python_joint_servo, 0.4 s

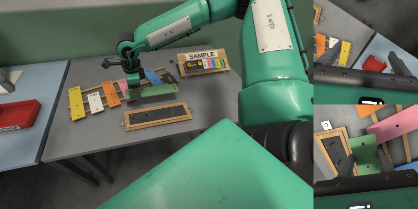R joints 119 42 -126 114 -76 67 -5, 525 -205 79, 0 1 -100, 92 -38 -1, 54. L joints 117 40 -84 111 -62 104 -104, 462 152 319, 0 0 -100, 0 100 0, 110. Torso joints 546. Base. Camera 119 -43 512, 53 -36 -77, -56 -83 0
right.servo_j([2.069, 0.729, -2.193, 1.988, -1.323, 1.178, -0.083])
right.gripper.move(0.054)
left.servo_j([2.041, 0.705, -1.460, 1.946, -1.075, 1.811, -1.819])
left.gripper.move(0.110)
torso.move(0.546)
base.move(0.000, 0.000, 0.000)

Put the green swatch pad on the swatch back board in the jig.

right.servo_j([2.105, 0.698, -2.201, 2.217, -1.384, 1.128, 0.160])
right.gripper.move(0.044)
left.servo_j([2.041, 0.704, -1.460, 1.944, -1.076, 1.811, -1.820])
